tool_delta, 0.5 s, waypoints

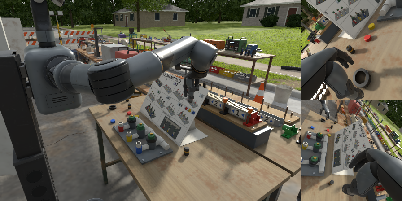R 164 296 743, -1 100 0, 1 0 100, 46, tips 17 16 124, 26 78 125, 6 78 125, -13 40 67. L -324 600 1406, 0 100 0, -100 0 -5, 72, tips 17 -3 123, 28 -91 125, 6 -91 124, -13 -40 66. Base. Camera 665, 0 39 92, 100 0 0

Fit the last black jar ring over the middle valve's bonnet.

R500500500500500500501t500500500i500500500m500500500r500500500 L506495547501500500501t500500500i500500500m500500500r500500500
